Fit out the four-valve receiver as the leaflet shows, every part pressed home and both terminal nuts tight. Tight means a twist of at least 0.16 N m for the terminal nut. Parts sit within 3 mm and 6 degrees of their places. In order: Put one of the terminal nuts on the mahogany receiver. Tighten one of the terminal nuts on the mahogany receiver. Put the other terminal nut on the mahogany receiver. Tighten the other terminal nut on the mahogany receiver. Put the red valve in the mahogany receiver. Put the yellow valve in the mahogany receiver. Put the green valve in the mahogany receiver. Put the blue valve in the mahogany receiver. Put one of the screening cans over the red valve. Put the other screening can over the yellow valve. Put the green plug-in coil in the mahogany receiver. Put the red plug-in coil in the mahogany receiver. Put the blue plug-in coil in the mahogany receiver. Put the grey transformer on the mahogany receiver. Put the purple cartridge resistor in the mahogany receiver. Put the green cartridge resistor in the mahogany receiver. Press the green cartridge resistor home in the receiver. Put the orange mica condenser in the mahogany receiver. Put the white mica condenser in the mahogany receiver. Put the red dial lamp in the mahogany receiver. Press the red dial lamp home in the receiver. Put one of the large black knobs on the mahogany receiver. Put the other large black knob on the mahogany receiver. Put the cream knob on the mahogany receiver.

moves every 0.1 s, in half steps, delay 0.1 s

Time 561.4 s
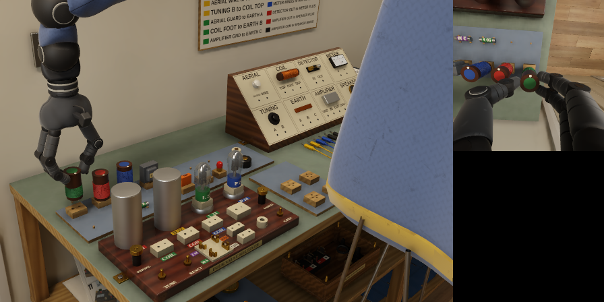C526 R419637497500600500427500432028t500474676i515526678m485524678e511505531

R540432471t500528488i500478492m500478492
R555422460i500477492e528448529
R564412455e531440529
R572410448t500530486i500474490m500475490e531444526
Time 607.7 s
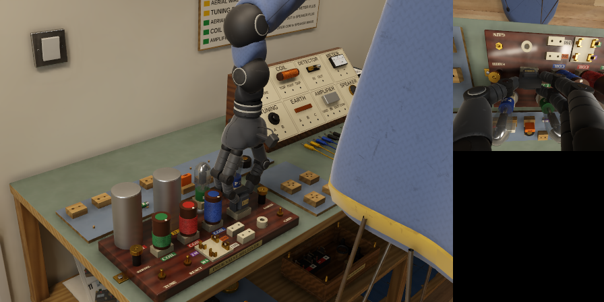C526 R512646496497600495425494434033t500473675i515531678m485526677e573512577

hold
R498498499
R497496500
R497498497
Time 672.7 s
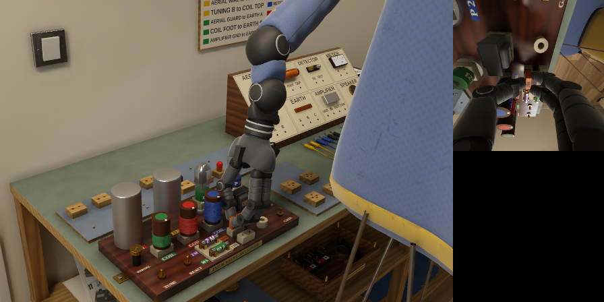C526 R510651477480595475568495427004t500485675i515512677m485513677e581521579

R500498497e504502501
Re506502502
hold
hold
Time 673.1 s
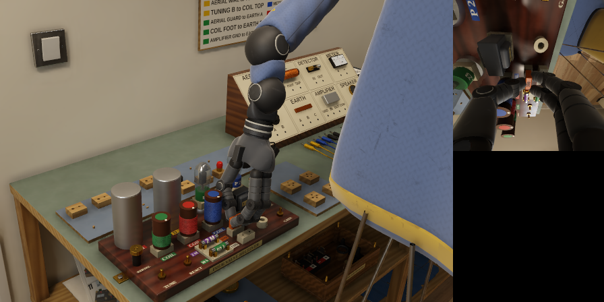C526 R509651477480595475568494427004t500485675i515513677m485513677e581521579

hold
hold
R501500498
R503498497
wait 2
Rt500518492i500485494m500485494
R501500498t500499500i500499500m500499500
Rt500499500i500501500m500501500
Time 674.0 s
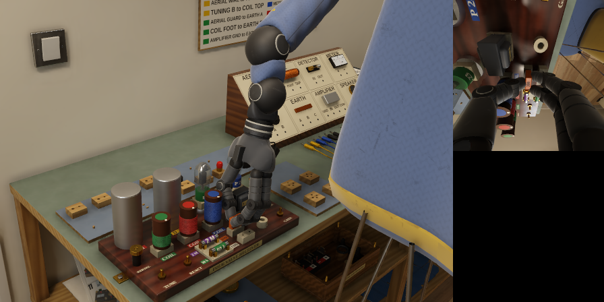C526 R510650477480595475568495427005t500484675i515513678m485513678e581521579

Rt500498500i500503500m500503500
R500502497t500499500
hold
hold
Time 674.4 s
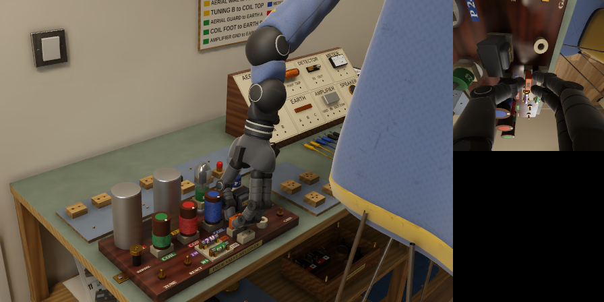C526 R510651477480595475568495426011t500482676i515516678m485516678e581521579

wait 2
R501496496
hold
Rt500500499
hold
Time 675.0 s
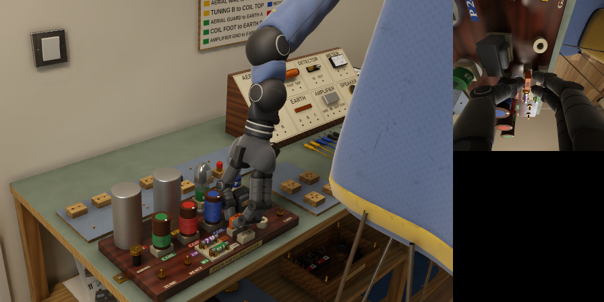C526 R510651477480595475568495427012t500481675i515516678m485516678e581521579

hold
R500474497
R500448500
R495420512501500498500
R488402527503500497500t500500501i500503500m500502500e511410509
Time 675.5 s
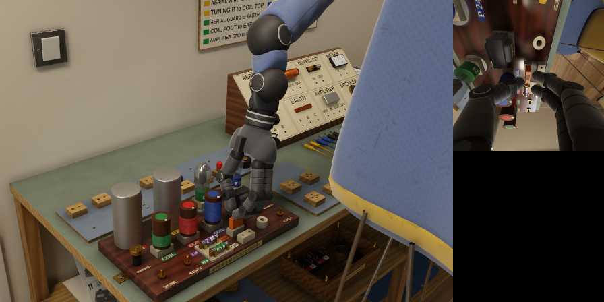C526 R510644477480595475568495426012t500481675i515516678m485516678e582518580

R478402557508498494500t500499501m500503500
R470418582511498491500i500503500
R462436601513500488500t500498501e511420499
R460456610516500487500e498430493
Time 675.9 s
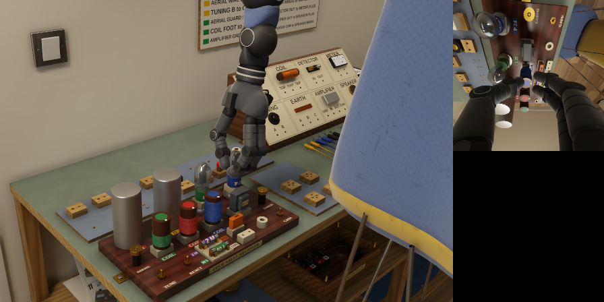C526 R505625492484597480568496427015t500480676i515519678m485519678e584498580

R457474613517500486500e483444489
R456492617519500484500e472458487
R458524609517500486500e463486488
R463554597516498490500
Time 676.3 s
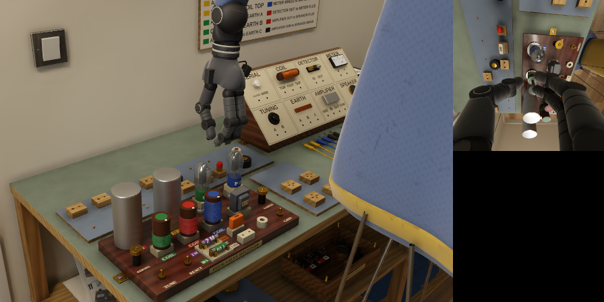C526 R496621517494599491568497426017t500479676i515519678m485519678e581486578

R472576581514498493500
R477582564509500495500
R485572542508502496500
R492552522e478532495
